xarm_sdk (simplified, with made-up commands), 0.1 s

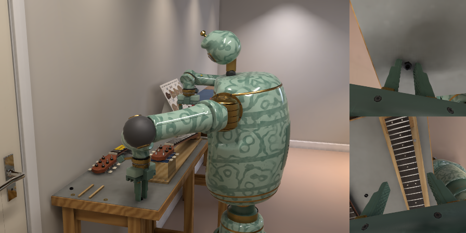R 339 -470 162, 0 0 -100, -100 1 0, 70. L 356 230 14, 1 1 -100, -39 -92 -1, 23. Base. Camera -90 1447 606, 25 -94 -22, -97 -26 1
right.set_servo_cartesian([339.3, -469.7, 162.5, 179.9, -0.1, -90.7])
right.set_gripper_position(538)
left.set_servo_cartesian([356.1, 230.2, 13.6, -179.5, -0.2, -22.9])
left.set_gripper_position(177)
base.move(0.0, 0.0, 0.0)

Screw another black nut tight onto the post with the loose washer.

right.set_servo_cartesian([339.2, -469.7, 162.4, 179.9, -0.1, -90.7])
left.set_servo_cartesian([356.4, 230.3, 13.2, -179.9, -0.5, -22.4])
left.set_gripper_position(0)
